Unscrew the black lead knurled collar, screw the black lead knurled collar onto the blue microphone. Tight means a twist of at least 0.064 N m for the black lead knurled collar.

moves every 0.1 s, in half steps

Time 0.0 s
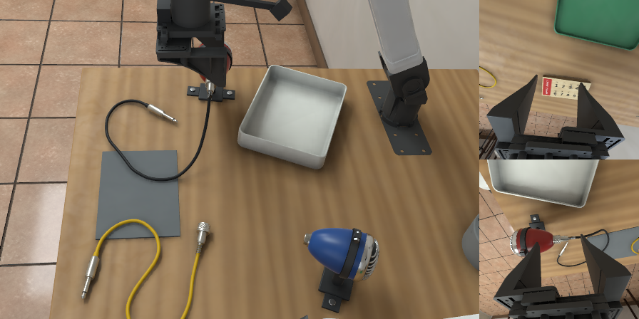C548 R505638425501600499512499401075 L520640278501600501510501401075

hold
R493490506511488510500
R481476513525468527500
R471468515544448545500
R467460510559430562500
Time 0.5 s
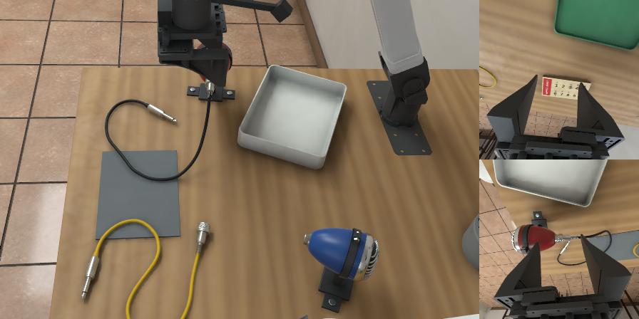C548 R504638425496600506520506402075 L520640278501600501510501401075

R466458502567422570500
R463462501569424572500
R461468501573432571500
R461472501575440572500
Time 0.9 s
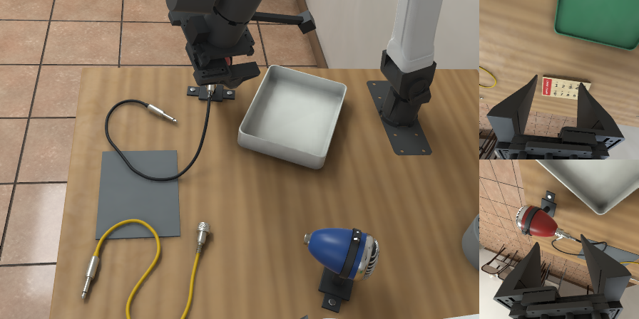C548 R505635423468592523545536419075 L520640278501600501510501401075

R464472497578446573500
R469466491579454577500
R476462485577462580500
R484460483576472582486
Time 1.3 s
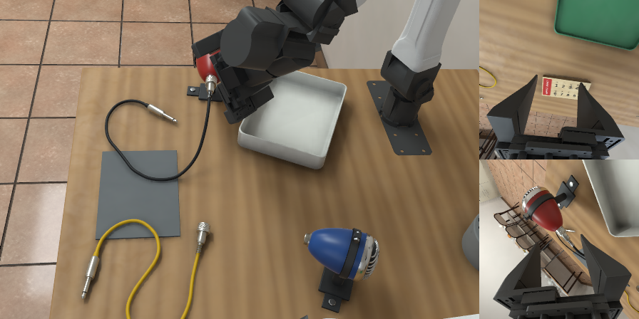C548 R506637422434565538550575457075 L520640278501600501510501401075

R492468483571484577500
R499482486564492569482
R498494492553500557500
R495512497543504541500
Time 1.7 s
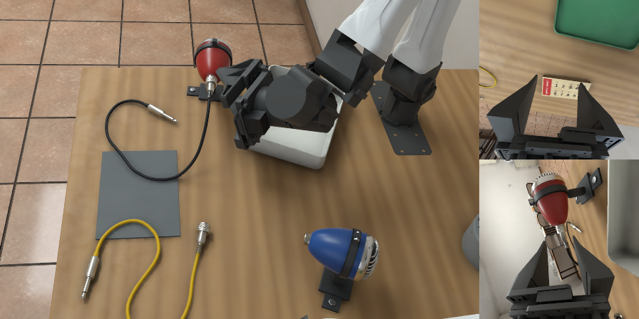C548 R507639420417534544532594488049 L520640278501600501510501401075

R495514505531506525500
R494510508516506515500
R494500508506504509500
R496498509501504506500
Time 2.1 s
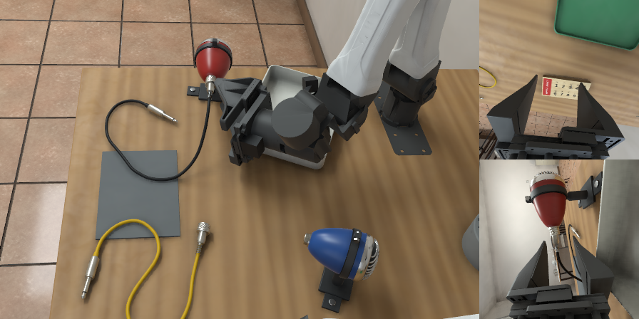C548 R507645420415519549524597504049 L520640278501600501510501401075

R500502508
hold
hold
R498504509502502500500
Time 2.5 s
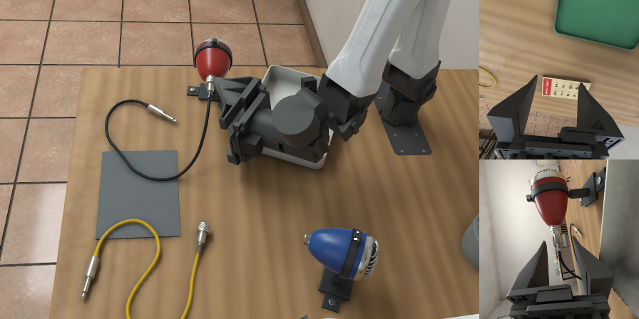C548 R506644420415518549523597503049 L520640278501600501510501401075

R486502510499498502500
R475502514497496503500
R466504519495496505500
R459506518495496505500
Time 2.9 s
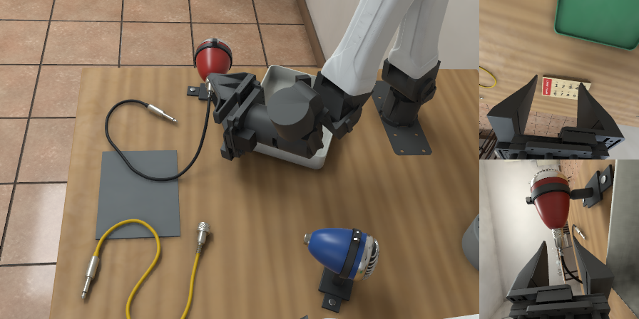C548 R503644423415517550521598502049 L520640278501600501510501401075

R457506517497498505500
R462506512
R470504505499498502500
hold
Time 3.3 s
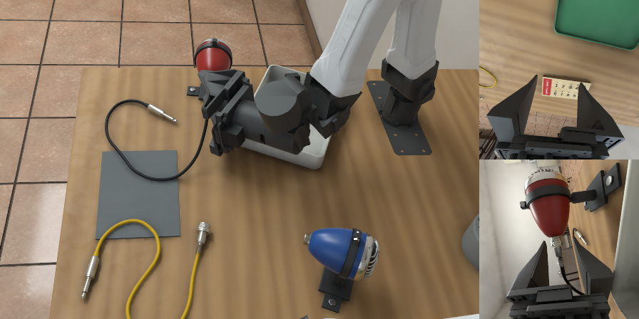C548 R499645425415516550519598501048 L520640278501600501510501401075

R487502497500498500500
hold
R489502499500500500462
hold
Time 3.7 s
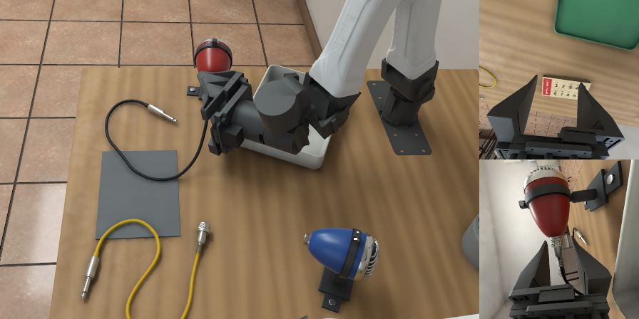C548 R499645425415516550519598501033 L520640278501600501510501401075

hold
hold
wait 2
R499520494501496479500
R507532494504494458500
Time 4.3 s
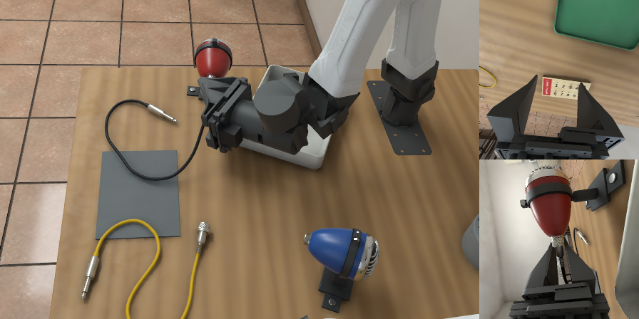C548 R499644425415517550520598501017 L520640278501600501510501401075

R521542503506496424500
R541548515507498395500
R557552521506498367500
R572550525507500344500
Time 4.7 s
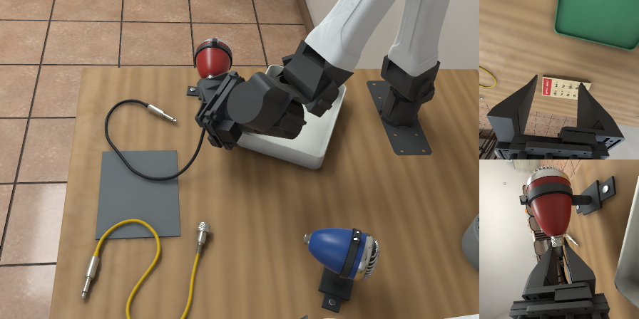C548 R498646424422539550546589502017 L520640278501600501510501401075

R584538524504498324500
R592520521503498314500
R587506518502498316500
R573492511500500333500
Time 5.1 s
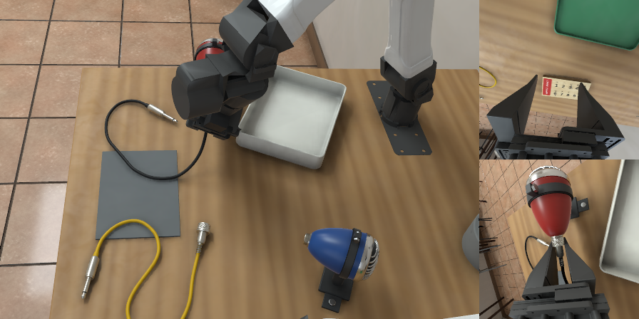C548 R500650424473584547596530502017 L520640278501600501510501401075

R543490508500500376500
R511490503500500424500
R499488502
R492488500
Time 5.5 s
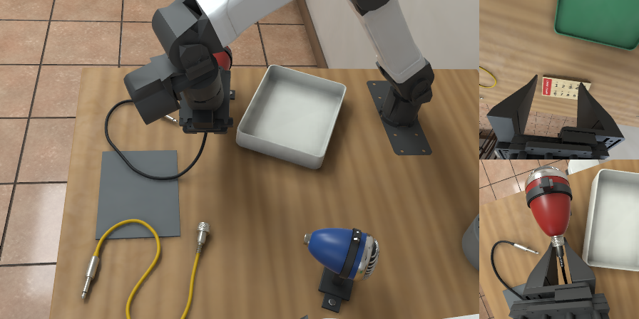C548 R502651425510588547599488501017 L520640278501600501510501401075

hold
hold
hold
R462478495501502553531
